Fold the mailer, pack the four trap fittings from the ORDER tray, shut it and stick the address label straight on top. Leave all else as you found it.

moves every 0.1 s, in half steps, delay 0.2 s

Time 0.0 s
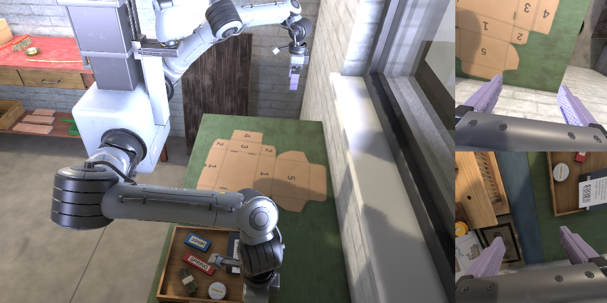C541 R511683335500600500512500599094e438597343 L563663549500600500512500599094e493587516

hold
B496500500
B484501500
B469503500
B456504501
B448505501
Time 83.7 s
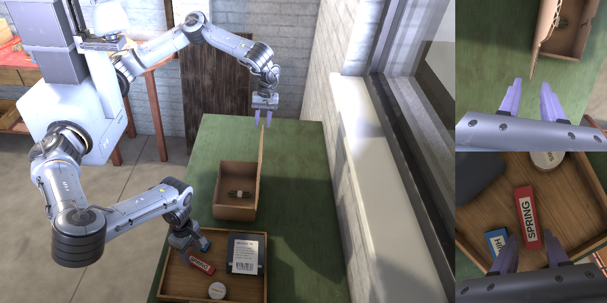C541 R466736396513599491448499414044e422633348 L530688509496599486401497511033e468610557

R500512500
R500504500500500500496
hold
R500500500500500500496
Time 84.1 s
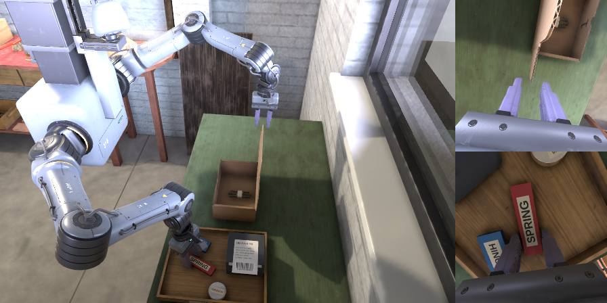C541 R466741396513599491448499414039e424636348 L530688509496599486401497511033e468610557

hold
R500500500500500500496
hold
R500500500500500500496
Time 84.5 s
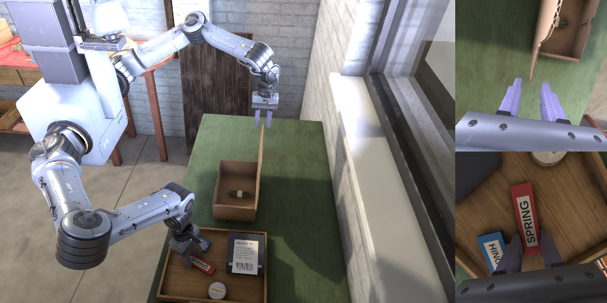C541 R466741396513599491448499414032e424636348 L530688509496599486401497511033e468610557

hold
R500500500500500500496
R500500500500500500496
hold
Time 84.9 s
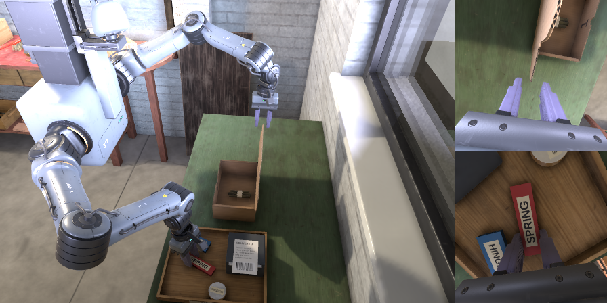C541 R466741396513599491448499414030e424636348 L530688509496599486401497511033e468610557

hold
hold
hold
hold
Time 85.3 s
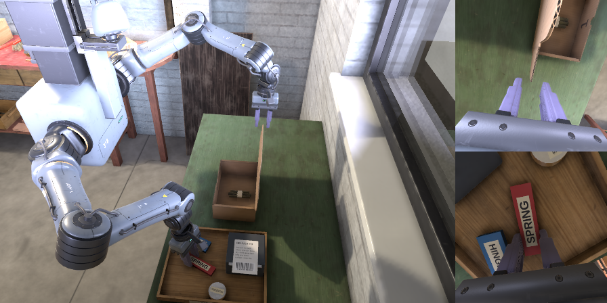C541 R466741396513599491448499414029e424636348 L530688509496599486401497511033e468610557

R500446500500500500496
R500400500
R500424498
hold
R500498500
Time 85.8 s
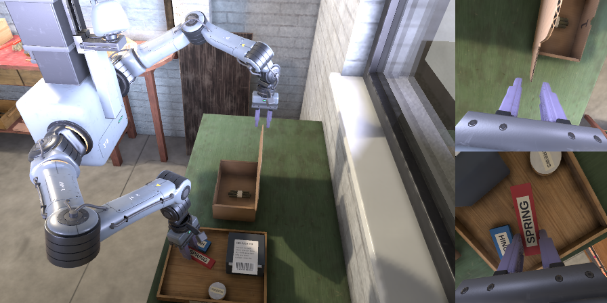C541 R467728396513599491448500414029e420631347 L530688509496599486401497511033e468610557

hold
hold
hold
R512462529500492500500
